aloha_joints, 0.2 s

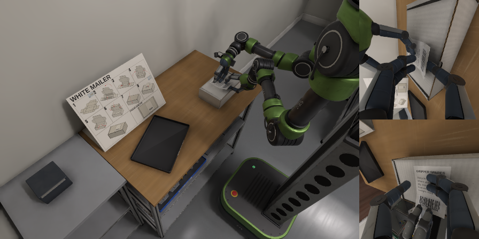R joints 0 12 80 70 -90 90, 543 -48 98, 3 49 -87, 2 -87 -49, 32, tips 0 -26 145, 12 23 146, -12 22 146. L joints -48 0 100 -10 -91 48, 474 -60 101, 81 1 -59, -59 -1 -81, 19, tips 0 21 146, 12 -15 147, -12 -15 147. Torso joints 751. Base. Camera 95 790 929, 40 -46 -79, -75 -66 1
[-0.835, 0.001, 1.745, -0.177, -1.586, 0.838, 0.15, 0.000, 0.021, 0.146, 0.012, -0.015, 0.147, -0.012, -0.015, 0.147, -0.004, 0.207, 1.397, 1.214, -1.566, 1.568, 0.25, 0.000, -0.026, 0.145, 0.012, 0.023, 0.146, -0.012, 0.022, 0.146, 0.751, 0.000, 0.000, 0.000]

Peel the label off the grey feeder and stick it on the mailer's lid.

[-0.793, 0.046, 1.740, -0.087, -1.703, 0.799, 0.15, 0.000, 0.021, 0.147, 0.012, -0.015, 0.147, -0.012, -0.015, 0.146, -0.002, 0.207, 1.371, 1.219, -1.559, 1.546, 0.39, 0.000, -0.026, 0.146, 0.012, 0.038, 0.149, -0.012, 0.042, 0.150, 0.750, 0.000, 0.000, 0.000]
